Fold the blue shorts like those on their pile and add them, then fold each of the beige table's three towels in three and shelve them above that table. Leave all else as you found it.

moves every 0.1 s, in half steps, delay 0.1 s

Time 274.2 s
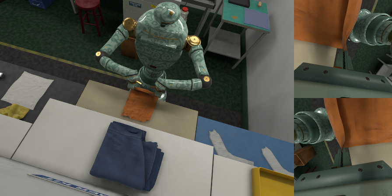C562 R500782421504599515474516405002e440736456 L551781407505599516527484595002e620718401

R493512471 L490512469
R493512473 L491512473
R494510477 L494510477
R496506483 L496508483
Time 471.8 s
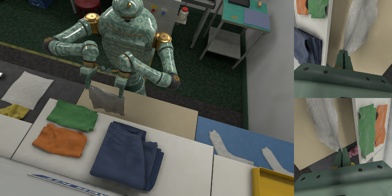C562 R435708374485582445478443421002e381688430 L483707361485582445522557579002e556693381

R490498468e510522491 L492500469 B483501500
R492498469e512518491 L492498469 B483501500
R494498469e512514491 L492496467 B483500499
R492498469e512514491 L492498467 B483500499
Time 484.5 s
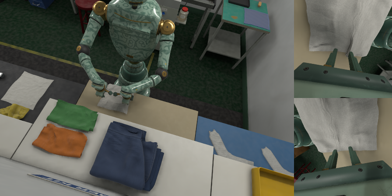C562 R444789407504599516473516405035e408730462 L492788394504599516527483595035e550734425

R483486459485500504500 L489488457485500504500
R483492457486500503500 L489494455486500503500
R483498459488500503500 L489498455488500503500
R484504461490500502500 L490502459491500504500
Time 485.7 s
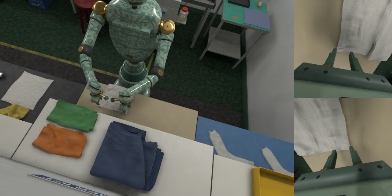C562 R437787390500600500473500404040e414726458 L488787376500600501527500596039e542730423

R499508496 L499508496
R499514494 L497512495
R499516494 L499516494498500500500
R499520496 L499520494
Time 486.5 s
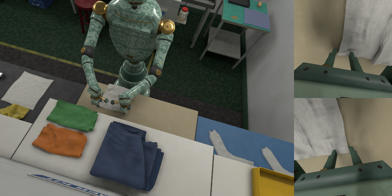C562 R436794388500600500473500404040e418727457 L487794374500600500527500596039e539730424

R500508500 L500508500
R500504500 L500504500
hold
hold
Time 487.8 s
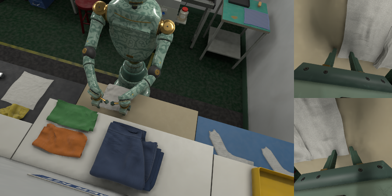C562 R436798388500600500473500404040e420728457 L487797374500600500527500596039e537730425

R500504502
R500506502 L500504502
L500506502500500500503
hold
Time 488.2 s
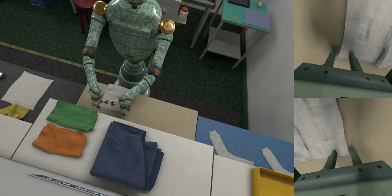C562 R436798388500600500473500404040e421728457 L487797374500600500527500596039e536730425

hold
hold
L500504502
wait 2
R500504502500502500495 L501504504500500500492
R501504506 L501506506
R501504506498500500490 L504504507500500500492
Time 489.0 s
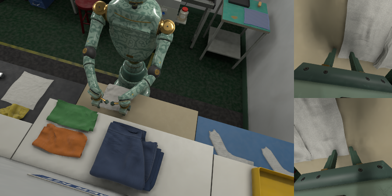C562 R436798388500600501473500404035e421728457 L487797374500600500527500596035e536730425

R502504508 L504504507
R501504506500500500494 L501504506498500500492
R502504510 L502506510
R502504508500500500494 L502506508500500500494
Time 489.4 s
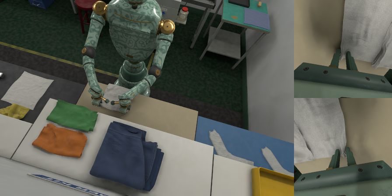C562 R437798389500600500473500404019e419729458 L487797375500600500527500596018e538732425

R502504510 L502506510
R501504506500500500496 L502506508500500500496
R502504508 L505504511
R502504508500500500495 L504504509500498500495
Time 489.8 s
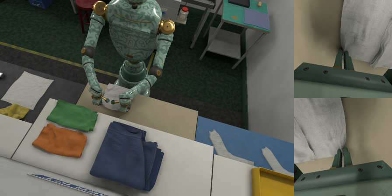C562 R437798391500600500473500404006e417730459 L487797376500600500527501596005e540733426

R502504510 L502506510
R501504510 L502506508
L502506508
hold
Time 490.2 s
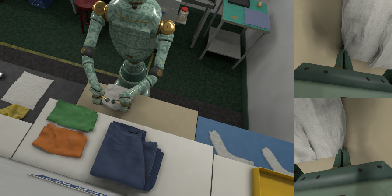C562 R438798392500600500473500404002e416731460 L488797377500600499526501596002e542734426

hold
hold
R501496504498500500500 L501498506
R501486504496500501500 L503488505498502500500
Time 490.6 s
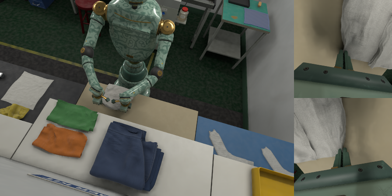C562 R438798392500600500473500404002e416731460 L488797377500600499526501596002e542734426

R500474502494500501500 L503474505496502501500
R501466504492500502500 L504466507494500501500
R502462508488500503500 L502464510488500503500
R503462512485500504500 L503464514485500504500
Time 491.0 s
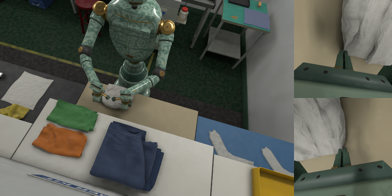C562 R438792393498600495473494404002e412731461 L489792379499600495527505596002e546734425

R504464517481500505500 L505464519483500504500
R506466523481500505500 L506466523481500507500
R507472529481500505500 L507472527481502507500
R510478531481500505500 L509476529483502504500
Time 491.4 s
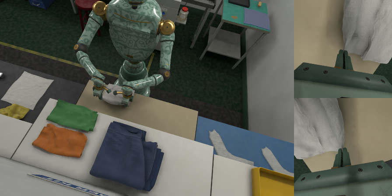C562 R439785396495598480474480406002e403731467 L490784383494598481526520594002e555736426

R510480532481500505500 L510480532483500504500
R511482534481500505500 L511482534481500507500
R511486536481500507500 L511486536481500505500
R511488536481502507500 L511490534481500505500
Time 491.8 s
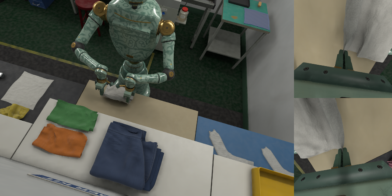C562 R441781404491594466475465410002e396733473 L492780389490594467526534590002e564739428

R509494535481502505500 L511496534481500505500
R509500535481500505500 L509500535479500505500
R509504535479500507500 L509502535479500505500
R509506535477500508500 L509504535479500507500
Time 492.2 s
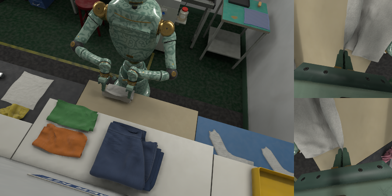C562 R443780411487587453476451416002e393736479 L494779397487587453524548584002e571742433

R511508534477500506500 L511508534479500507500
R511510536479500505500 L511510534477500506500
R511512534479500505500 L510512532477500506500
R510514532479500507500 L508514533479500505500
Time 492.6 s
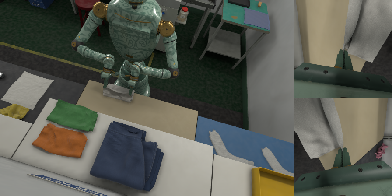C562 R445782419483578439479437425002e392741486 L496781404483578440522563575002e577746438

R510518531479500507500 L510518531479500505500
R509520529479500505500 L509520529479500507500
R509522529479500505500 L509522529481500507500
R507524527481500505500 L509524527481500505500
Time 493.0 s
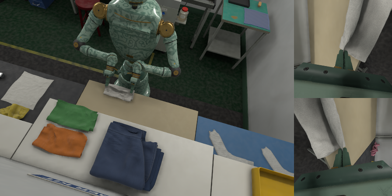C562 R448785425480566428482425436002e392746492 L498785410480567429518574564002e581750444

R506524523483500504500 L506522523483500504500
R505520519485500504500e505510511 L505520519485500504500
R506516515488500503500 L504516515488500503500
R502512510493500504500 L504512509492500502500
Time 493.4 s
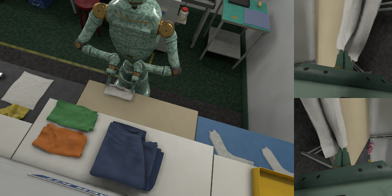C562 R449790430478556420485417446002e393749497 L499789415478557421516582555002e583753449

L501506506
R500502502
hold
hold
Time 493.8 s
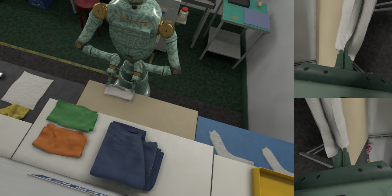C562 R449791431477554419486416447002e394750498 L499790416477555420515583553002e583753451

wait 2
R500494502498500499513 L500496500496500501513
R501492506496500499519 L502496501495500503519
R503494512 L504496509495498503500
R504496515496500501506 L504498515496498501506
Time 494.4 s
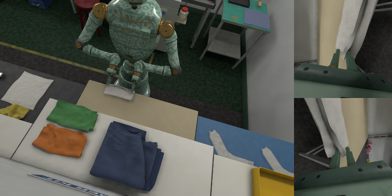C562 R449791431477553419485415449021e394750498 L500790416477553419515585551021e584753451

R505498519 L503498518e499502504
R507500521496500501507 L503500520498500500507
R509500518 L503500520496500501500
R509500518496500501507 L503500520496500501507
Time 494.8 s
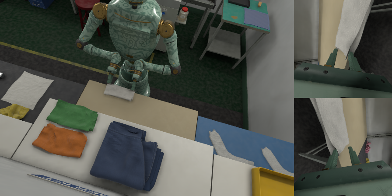C562 R450790435477551417486414451034e394752501 L500790420477552417514586550034e584754453

R509500520 L503500520
R510500522496500501508 L504500522496500501508
R508502523 L504504524496500501500
R507506521496500501508 L504506522496500501508
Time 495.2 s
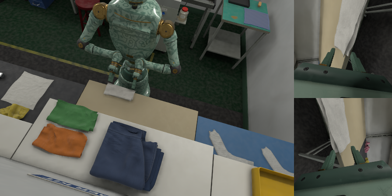C562 R452790439477549416486413453049e396754503 L501790424477549416513587548049e584756456

R508508515496500501500 L502506516496500501500
R507510511496500501507 L499510513496500501507
R506512507 L498512507
R505514503498500500503 L497514505498500500503
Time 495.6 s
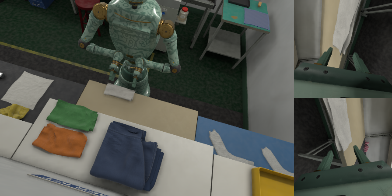C562 R454792442477547415487412455064e397755506 L501792428476547415512588545064e584757458

R504510499498500500500e506502492 L497510503
R502508500 L498508500498500500500
L500504500
R500502500
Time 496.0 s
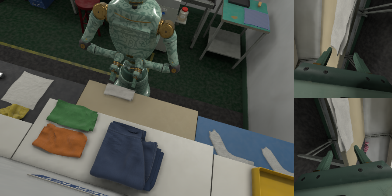C562 R455795443476546414487411456067e398756505 L501794428476545414512589544067e583758459

hold
L500500500
hold
R500498498498500500500 L500500498
R499498494 L499500494
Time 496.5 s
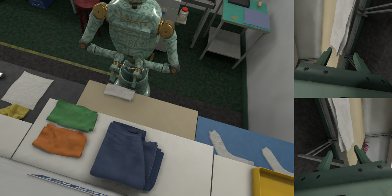C562 R455795443477546414487411456067e398756505 L501794428476545414512589544067e583758459

R498500490 L498500490
R497500488 L495498487498500500500
R497500486499502502500 L495498487
R497500486 L494500485
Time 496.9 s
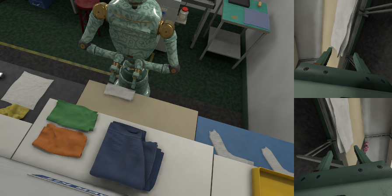C562 R454795440476545414487411457067e398756504 L500794426476545414512590543067e583758458

R497500486498500500500 L496500485
R496500485 L496500485498500500500e496494485
R494500483 L496502485
R496500483500500500496 L496502483500500500496
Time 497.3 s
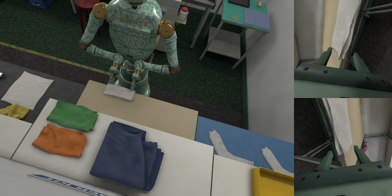C562 R453795437475544413488410458067e399755502 L499795423476544413512590542067e582757456

R496500483 L496500483
R496500483498500500495 L496500485500500500493
R497500488 L497500488
R499502494500500500477 L497502495500502500477
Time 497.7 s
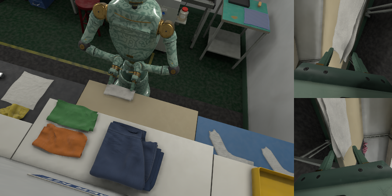C562 R452795433475543413488410459058e398754500 L498795419476544413512590542059e581756454

R500502498 L498504499
R500504500 L500504502500500500500
R500502502
hold
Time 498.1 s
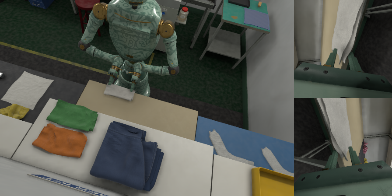C562 R452796433475543413488410458035e398754500 L498796419476544414512590542036e581756453

hold
hold
R500500502500500500483 L500500500500500500482
hold
L500500502
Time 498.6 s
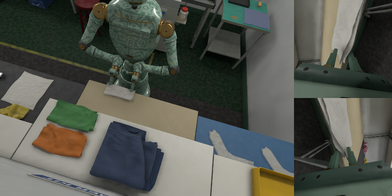C562 R452796433475543413488410458018e398754500 L498796419476544414512590542020e581756453

R500500500
hold
L500500500
hold
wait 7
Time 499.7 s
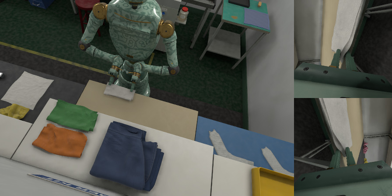C562 R452796433475543413488410458018e399755500 L498796419476544414512590542018e581756453

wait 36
R500500500500500500491 L500500500500500500491
R500500500500500500491 L500500500500500500491
R500500502500500500493 L500500502500500500493
R500500502500500500493 L500500502500500500493
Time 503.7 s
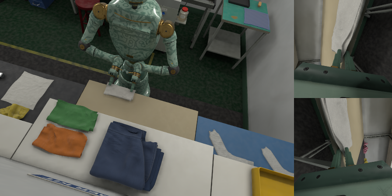C562 R452796433475543413488410458007e399755500 L498796419476544414512590542010e581756453

L500500500500500500495
L500500500500500500495
hold
hold
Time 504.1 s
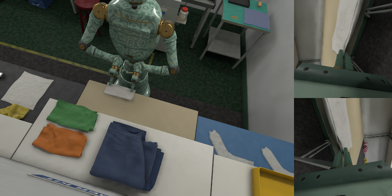C562 R452796433475543413488410458007e399755500 L498796419476543413512590542004e581756453

hold
L500502500502500500490
hold
hold
R500490500e496494493 L500494502
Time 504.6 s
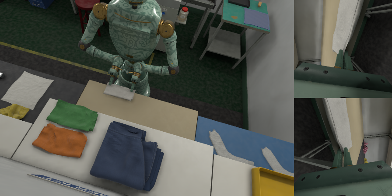C562 R452796433475543413488410458007e399755500 L498796419476544413512590542003e581756453

R500480500 L500484502
R500472500 L500474502
R498466499502498500500 L500466500
R496460493 L498460492
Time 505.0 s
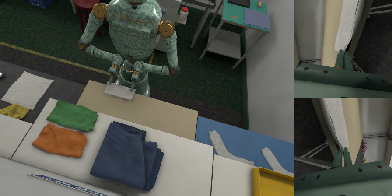C562 R452792433476544413488410458007e398754499 L498792419476545414512590543003e581756453

R494458485 L496458485e500492485
R494458477 L495458479e497490480
R494460475 L494458475e495490481
R494462475 L493462473
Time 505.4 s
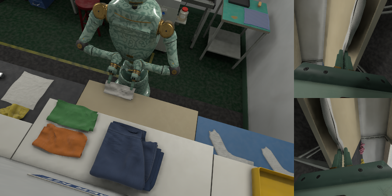C562 R451782429476544414488410457007e395751497 L497782415476545414512590543003e581754450

R492460475 L494462475
R491462473 L493462473
R493464471e496484478 L493464473
R494464470e496484476 L493466471
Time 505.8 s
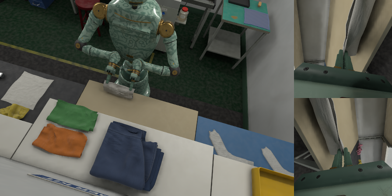C562 R449775423476544414488410457007e394749495 L496775410476544414512590543003e581752447

R494464470e496484478 L493466471
R493466471 L493466471
R493466471 L494466470
R495464472 L495464472
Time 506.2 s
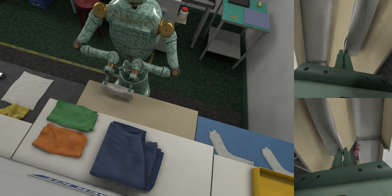C562 R448768417476544414488410457007e393746490 L494768403476544414512590543003e579750443

R495462474498500500500 L495464474
R495462474 L495462474498500500500
R495462474 L496462476e495482479
R496462476 L498462476
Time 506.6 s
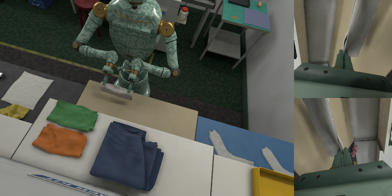C562 R447760411476544413488410458007e393743486 L493760397476544414512590542003e578747440

R496458478 L498460476
R499458480498500500500e500482477 L498460476498500500500
R498460478 L498460478
R496460478 L498458478
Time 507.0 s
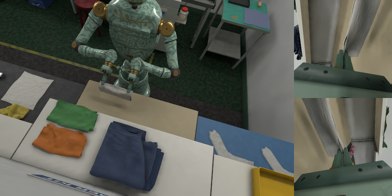C562 R446752406476543413489410459007e394740482 L493752392476543413512590542003e577744436

R497458480 L499458480
R500462484498500500500 L500462484498500500500
R500466485 L500466485
R499474488 L499474490
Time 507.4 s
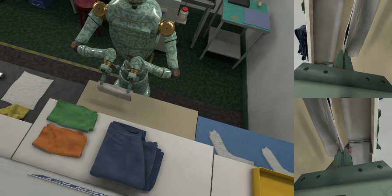C562 R446744402476542413489409459007e394737478 L492744388476543413511590541003e575741433

R500482492 L498480492
hold
R500496500
hold
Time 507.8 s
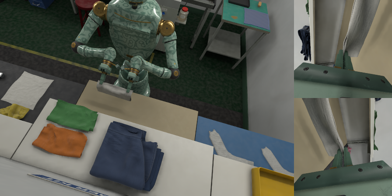C562 R446740400476542413489409459007e395736476 L492741386475543413511590541003e574740431

hold
hold
hold
hold
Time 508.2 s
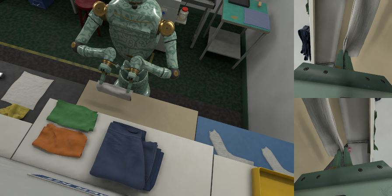C562 R446740400476542413489409459007e395736476 L492741387475543413511590541003e574740431

hold
hold
hold
R500484498 L501484498
R499466494 L500466494498500500500e493486487
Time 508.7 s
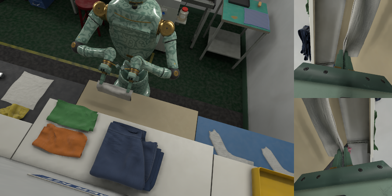C562 R445740400476542413489409459007e395736476 L492740386476543413511590541003e574740431

R499448490498500500500 L498448490e487480481
R499436488e508476473 L497434486498500500500
R498426486498502500500e509472471 L498424484498500500500
R498422486e513472470 L497420482496500501500
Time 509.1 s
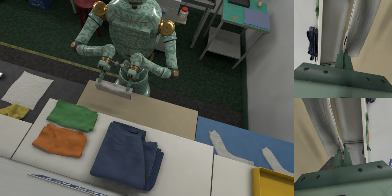C562 R445729398476541412489409460007e396732472 L492729384475542413511591540003e572736428

R498420486498500500500e515472469 L497418482
R498420484496500501500e514470467 L497418482496500501500
R498418484e516464467 L497416482
R498418484 L497416482496500501500
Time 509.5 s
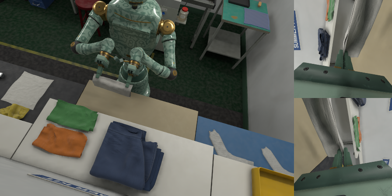C562 R445712394475540412489408462007e399726466 L491711380475540412511592539003e566730423

R498416486496500501500 L498416484496500501500
R498420486 L498420484496500501500
R497426486 L498426486
R497436488498502500500 L499436488498500500500
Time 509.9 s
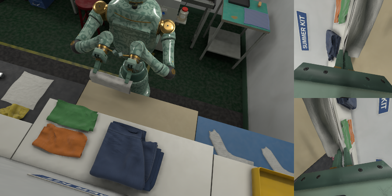C562 R444694390475538411490408463007e403717459 L491694376475538411511592537003e560721418

R500452492 L498450490
R499466494 L499466494498500500500
R500482498498500500500 L500482498
hold
